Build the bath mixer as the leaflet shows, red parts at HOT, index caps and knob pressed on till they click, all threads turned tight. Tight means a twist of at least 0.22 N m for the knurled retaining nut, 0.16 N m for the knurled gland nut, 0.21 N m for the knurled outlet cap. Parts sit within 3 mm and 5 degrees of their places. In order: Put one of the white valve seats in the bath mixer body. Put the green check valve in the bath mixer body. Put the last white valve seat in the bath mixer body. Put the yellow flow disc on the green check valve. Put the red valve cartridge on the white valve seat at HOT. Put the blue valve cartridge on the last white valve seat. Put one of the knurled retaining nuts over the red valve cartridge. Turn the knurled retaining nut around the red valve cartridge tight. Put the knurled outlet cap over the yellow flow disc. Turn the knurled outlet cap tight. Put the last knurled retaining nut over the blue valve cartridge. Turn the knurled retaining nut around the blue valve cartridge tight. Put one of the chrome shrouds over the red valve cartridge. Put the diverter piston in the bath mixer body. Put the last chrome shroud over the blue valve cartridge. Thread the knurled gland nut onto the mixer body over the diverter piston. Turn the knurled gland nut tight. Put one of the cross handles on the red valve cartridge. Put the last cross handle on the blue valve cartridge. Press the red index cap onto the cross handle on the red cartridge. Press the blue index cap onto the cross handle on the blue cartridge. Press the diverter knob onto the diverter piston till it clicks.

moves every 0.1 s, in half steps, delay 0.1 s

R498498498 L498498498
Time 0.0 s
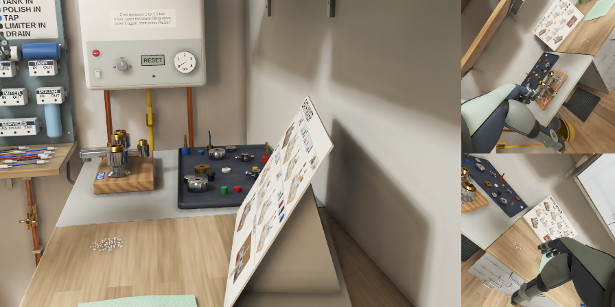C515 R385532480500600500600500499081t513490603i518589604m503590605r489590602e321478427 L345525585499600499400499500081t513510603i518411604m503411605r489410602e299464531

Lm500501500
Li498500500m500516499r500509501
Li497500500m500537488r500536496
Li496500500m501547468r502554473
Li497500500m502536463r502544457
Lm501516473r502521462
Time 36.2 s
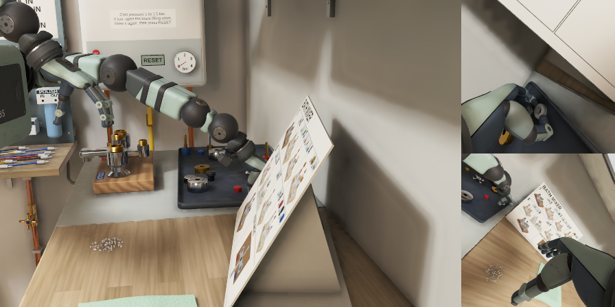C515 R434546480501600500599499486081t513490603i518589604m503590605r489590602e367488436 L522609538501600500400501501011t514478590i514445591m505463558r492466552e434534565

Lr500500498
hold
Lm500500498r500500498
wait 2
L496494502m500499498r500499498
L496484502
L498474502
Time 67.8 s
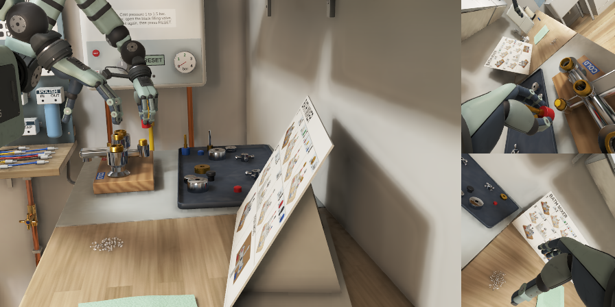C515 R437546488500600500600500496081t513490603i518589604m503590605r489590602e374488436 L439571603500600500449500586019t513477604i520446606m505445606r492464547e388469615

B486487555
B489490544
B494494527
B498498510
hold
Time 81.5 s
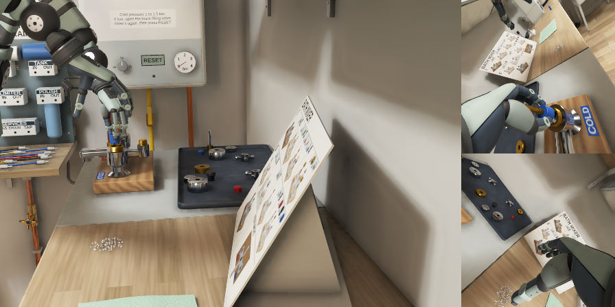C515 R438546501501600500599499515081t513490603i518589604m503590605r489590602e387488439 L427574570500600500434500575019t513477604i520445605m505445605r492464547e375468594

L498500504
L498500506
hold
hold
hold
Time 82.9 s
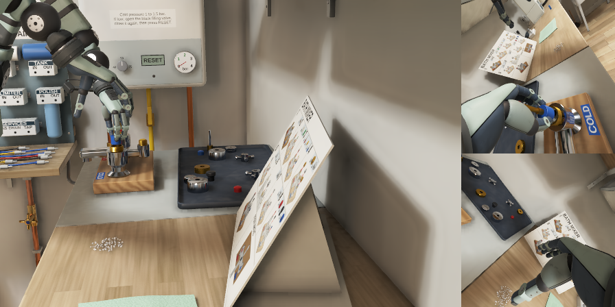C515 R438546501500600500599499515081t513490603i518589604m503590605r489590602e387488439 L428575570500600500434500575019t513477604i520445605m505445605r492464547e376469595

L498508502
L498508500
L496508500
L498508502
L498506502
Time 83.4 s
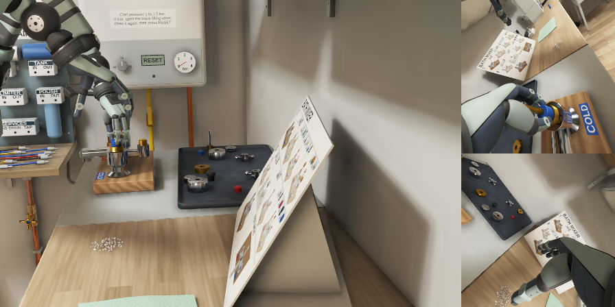C515 R438546501500600500599499515081t513490603i518589604m503590605r489590602e387488439 L428578570500600500434500575019t513477604i520445605m505445605r492464547e378470595

hold
hold
Lt501491498i499505499m500504498
Lt500497500i500502500m500502500
Lt500501500i500499500m500499500
hold
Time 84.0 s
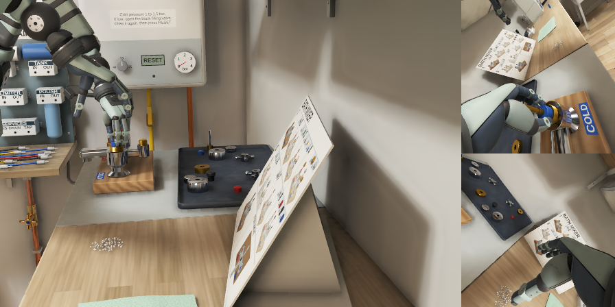C515 R438546501500600500599499515081t513490603i518589604m503590605r489590602e387488439 L428578570500600500434500575020t513478605i520445605m505445605r492464547e379471595

Li500499500m500499500
Lt500500499i500499500m500498500
Lt500503500i500497500m500496500
Li500497500m500495500
hold
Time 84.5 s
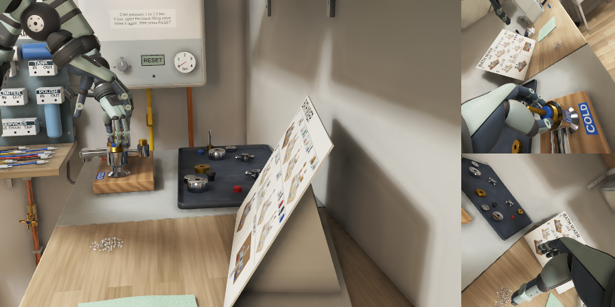C515 R438546501500600500599499515081t513490603i518589604m503590605r489590602e387488439 L428578570500600500434500575025t513480604i520443605m505442605r492464547e379471595

Li500498500r500501503
Lr500502505
Lr500502507
hold
Lr500500504
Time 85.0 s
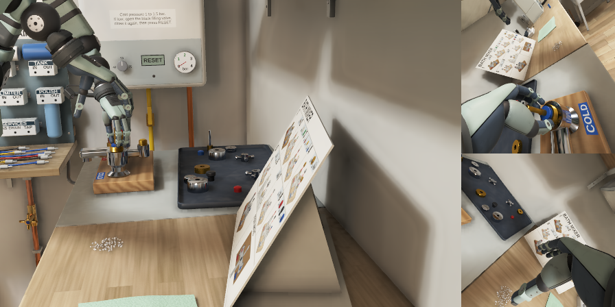C515 R438546501500600500599499515081t513490603i518589604m503590605r489590602e387488439 L428578570500600500434500575030t513482604i520440605m505439605r492466552e379471595

hold
hold
L504478504t500499500
L514462510500502500500t500501500i500498500m500498500
L544472526500508500500t500505500i500494500m500495500
L576494542500512500500t500509500i500491500m500492500
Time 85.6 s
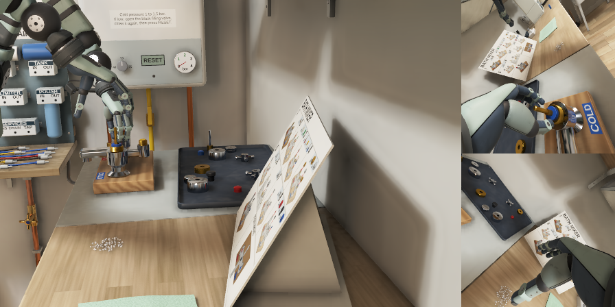C515 R438546501500600500599500515081t513490603i518589604m503590605r489590602e387488439 L429574571500600500434500575030t513482604i520440605m505439605r492466555e376469596

L596520552500512500500t500509500i500492500m500492500
L600536554500514500500
L600540554500514500500
L598540552500514500500i500499500
L596540550500514498500
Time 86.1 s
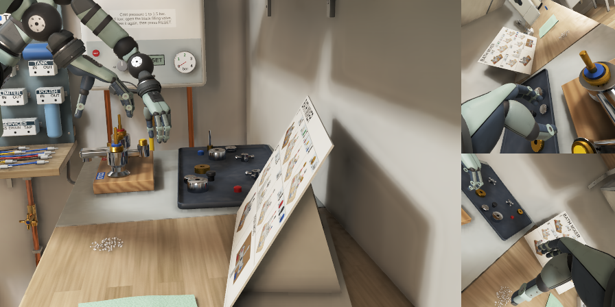C515 R439546501500600500599500515081t513490603i518589604m503590605r489590602e387488439 L455580584499600500444500583049t512491604i520430605m505430605r492466555e393484607

L596540550500514498500
L588540544500512498500
L574538538500510498500
L550534528500506498500
L528528516500504498500
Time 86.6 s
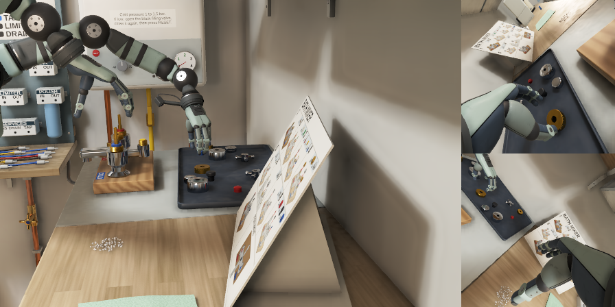C515 R438546501500600500599499515081t513490603i518589604m503590605r489590602e387488439 L479592597499600500455500589050t513492604i520430605m505430605r492466555e408514617

L510514506
L500504502
hold
hold
hold
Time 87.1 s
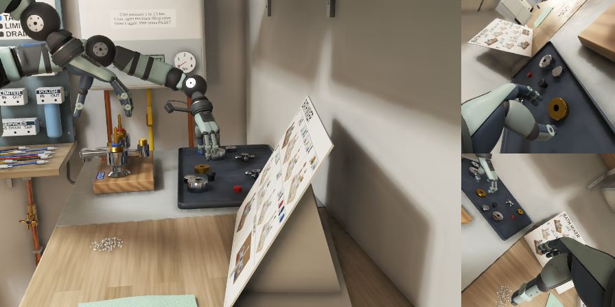C515 R438546501501600500599499515081t513490603i518589604m503590605r489590602e387488439 L483596599500600500456500590050t513492604i520430605m505430605r492466555e409524618

hold
hold
L494496498
hold
L496498498
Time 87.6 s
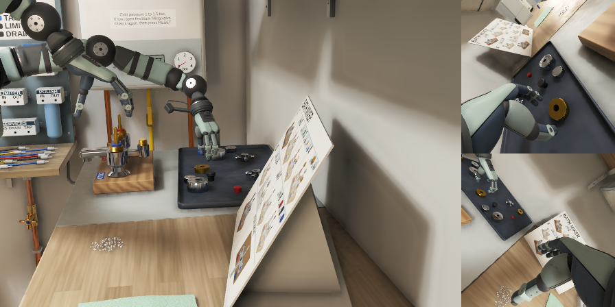C515 R438546501500600500599500515081t513490603i518589604m503590605r489590602e387488439 L483596599500600500456500590050t513492604i520430605m505430605r492466555e409524618

hold
hold
hold
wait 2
L488514492500500498500
L482530486
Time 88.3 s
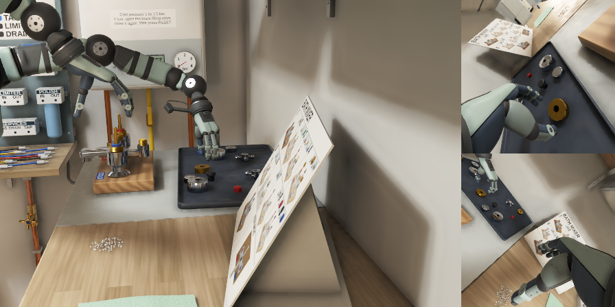C515 R438546501500600500599499515081t513490603i518589604m503590605r489590602e387488439 L483596599500600500456500590050t513492604i520430605m505430605r492466555e409524618

L484536486
L490534492t500498500i500502500m500502500
L494522496t500495500i500505500m500505500
L496508500t500495500
Lt500495500i500505500m500505500
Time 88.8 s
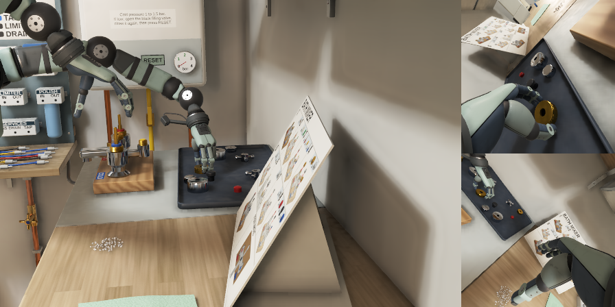C515 R438546501500600500599500515081t513490603i518589604m503590605r489590602e387488439 L481605596500600500456500590044t513489604i520433605m505433605r492466555e410525616

Lt500496500i500505500m500505500
Lt500501500i500505500m500505500
Lt500498500i500501500m500501500
Lt501491499i499503499m500502499r500500499
Lt501483497i499505499m500504498r500500497
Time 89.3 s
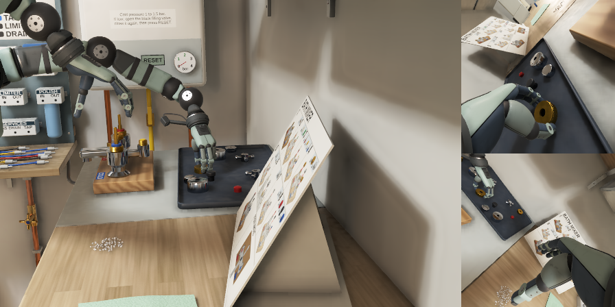C515 R438546501500600500599499515081t513490603i518589604m503590605r489590602e387488439 L481605596500600500456500590039t512489605i520437606m505437606r492466555e410525616

Lt501483497i499507499m500506498
Lt501483497i499509499m500508498
Lt501484497i499510498r500500498
Lr500500498
L496496500r500500498
L492480502500498500500
L484460504500496500500r500500498
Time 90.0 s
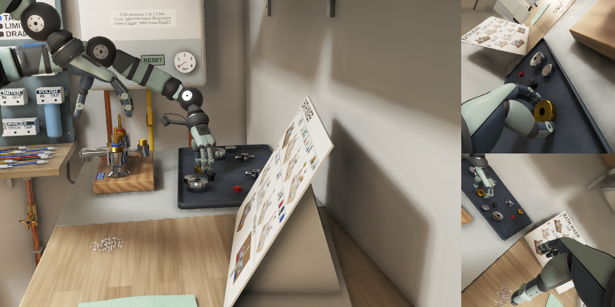C515 R438546501500600500599499515081t513490603i518589604m503590605r489590602e387488439 L481605596500600500456500590036t513486604i520437605m505437605r492466551e410525616

L462442510500492500500
L438430518500486500500
L420426526500480500500r500499498
L410430528500478500500
L404434530500478500500
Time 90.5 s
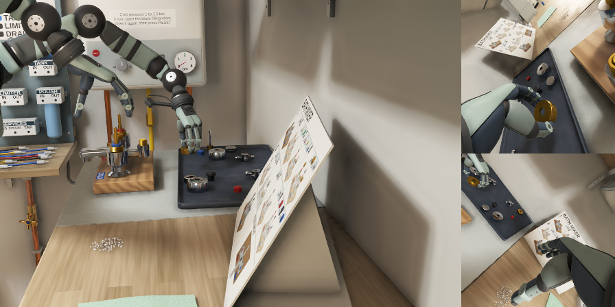C515 R438546501500600500599500515081t513490603i518589604m503590605r489590602e387488439 L469589600501600500447500585036t513486604i520437605m505437605r492466548e402501616

L402436530500476502500
L402436530500476502500r500499499
L402436530500476502500
L402438530500478502500
L404440528500478502500
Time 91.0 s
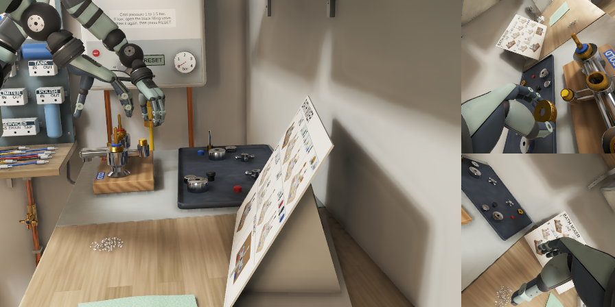C515 R438546501500600500599500515081t513490603i518589604m503590605r489590602e387488439 L443571608501600500429501571036t513486604i520437605m505437605r492464547e379475615

L412452526500478502500
L424470524500482502500e434470478
L448496516500488502500e480488476
L474518508500494502500e516500480
L490518504e520504490
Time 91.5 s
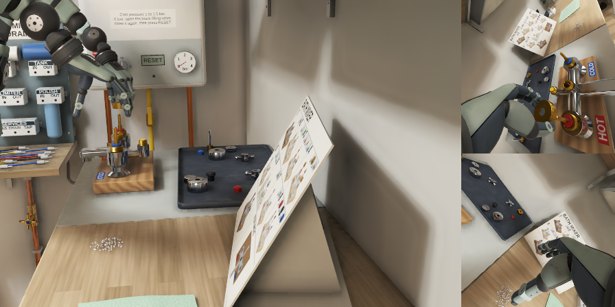C515 R438546501501600500599499515081t513490603i518589604m503590605r489590602e387488439 L422562614501600500418501557036t513486604i520437605m505437605r492464546e360465610

hold
hold
hold
hold
hold
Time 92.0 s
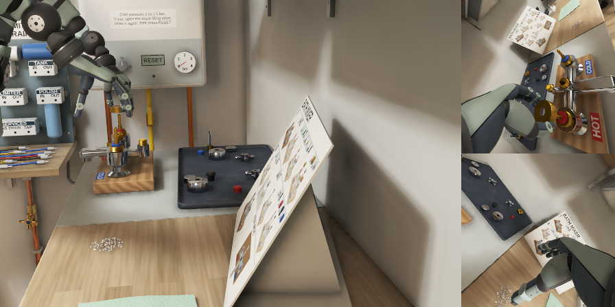C515 R438546501500600500599499515081t513490603i518589604m503590605r489590602e387488439 L421564614500600500417500556036t513486604i520437605m505437605r492464546e362465609

hold
hold
L500500500
L500500500
hold
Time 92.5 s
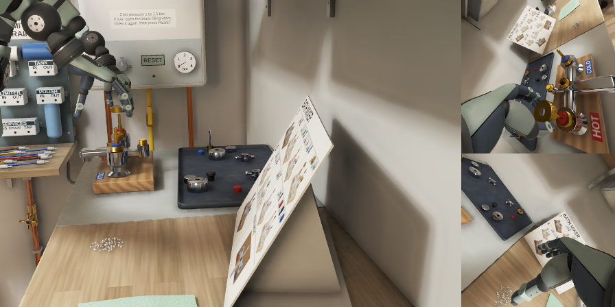C515 R438546501500600500599500515081t513490603i518589604m503590605r489590602e387488439 L421564614500600500418500557036t513486604i520437605m505437605r492464546e362465609

hold
hold
hold
hold
hold
hold
L496498500
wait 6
L498500502
L498502502e514502492
L498506502e522504488
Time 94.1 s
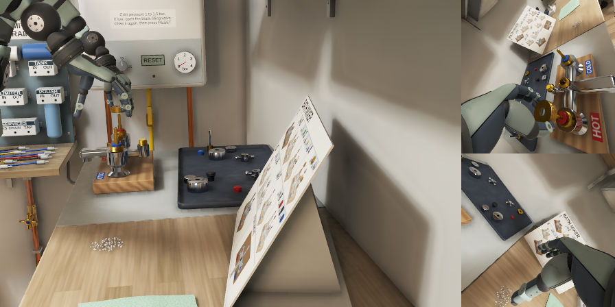C515 R438546501500600500599499515081t513490603i518589604m503590605r489590602e387488439 L421564615500600500418500557036t513486604i520437605m505437605r492464546e362465609

L498514500e524506494
L498524500e526510504
L498532500
L498534500
L496534500
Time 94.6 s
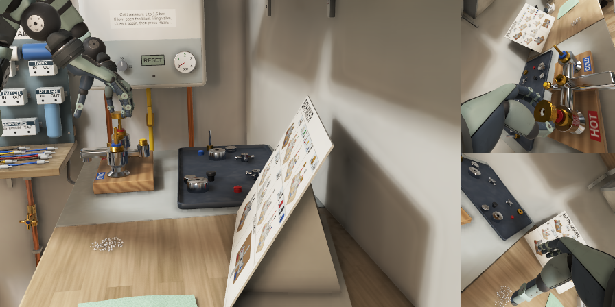C515 R438546501500600500599499515081t513490603i518589604m503590605r489590602e387488439 L421570615500600500417500556036t513486604i520437605m505437605r492464546e369467609

L496526500
L498516500
L498508500
L498502500
hold
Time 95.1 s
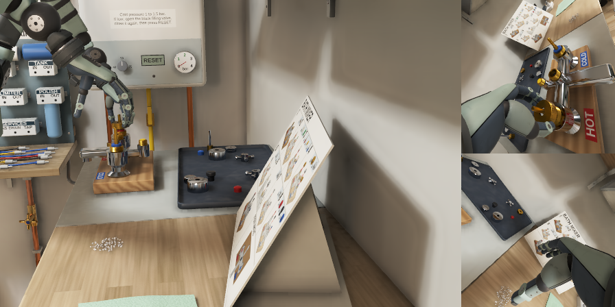C515 R438546501500600500599499515081t513490603i518589604m503590605r489590602e387488439 L421576615500600500417500556036t513486604i520437605m505437605r492464546e373470612

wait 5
L498500500
L498502498
L498506498
L496508500
L496508500
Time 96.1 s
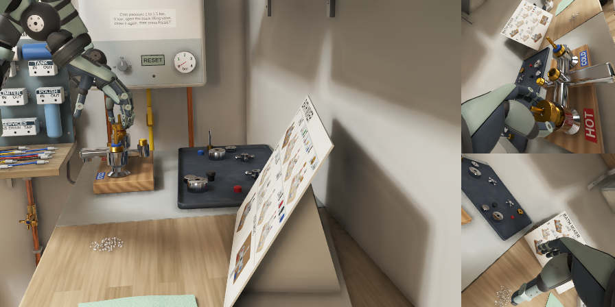C515 R438546501500600500599499515081t513490603i518589604m503590605r489590602e387488439 L421577614500600500417500556036t513486604i520437605m505437605r492464546e374471612

L498508500
L498508500
L498506500
hold
L496498500
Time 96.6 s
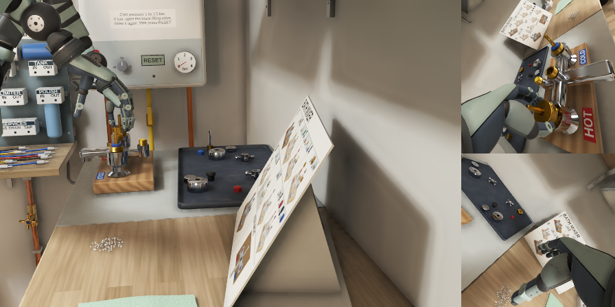C515 R438546501500600500599499515081t513490603i518589604m503590605r489590602e387488439 L421579615500600500417500556036t512486604i520437605m505437605r492464546e375472613

hold
hold
hold
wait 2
L498498500500526500500
L498500500500556500500
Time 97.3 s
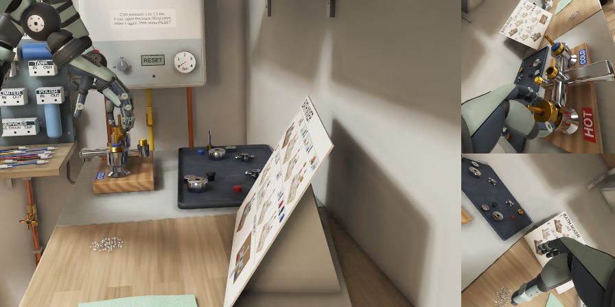C515 R438546501500600500599500515081t513490603i518589604m503590605r489590602e387488439 L421579615500600500417500556036t512486604i520437605m505437605r492464546e375472613

L498500500500582500500
L498500500502600500500
L498500500502608502500
L498500498500610502500
L498500498500608502500
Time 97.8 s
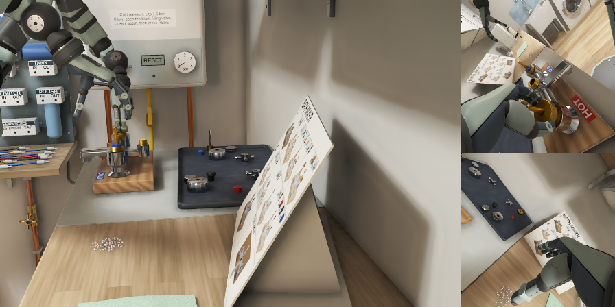C515 R438546501501600500599499515081t513490603i518589604m503590605r489590602e387488439 L421579614500600501481499598036t513486604i520436605m505437605r492464546e383479619

L498500500502608502500
L498500500502610500500
L498500498500606500500t500488498i500507499m500506499
L498500498500588502500t500496500i500502500m500502500
L498500500502562502500t500501500i499500500m500499500
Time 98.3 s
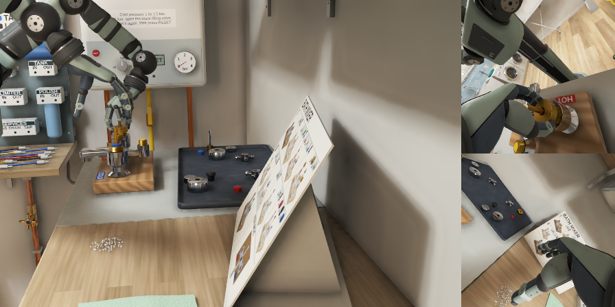C515 R438546501501600500599499515081t513490603i518589604m503590605r489590602e387488439 L421579614501600500574500567036t513486604i520436605m505437605r492464546e396489609

L498500500502510500500i499500500
L498500500500460498500t499501500i500499500m500499500
L496500504498422498500t499501500
L494500504500398498500t500503500i500498500m500497500
L496498502500390498500i500498500
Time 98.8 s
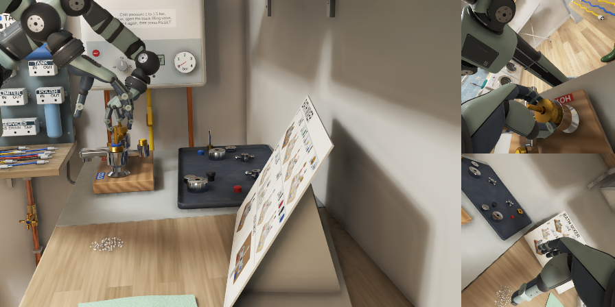C515 R438546501500600500599500515081t513490603i518589604m503590605r489590602e387488439 L421579614500600500571500570040t513488605i520434605m505436605r492464546e396488610

L496496500498390498500i500499500
L496498498498392498500m500499500r500501503
L498498498500392498500t499500500r500501504
L498498500500390498500r500500506
L498498502500394498500t499498500i500502500m500502500r500501507
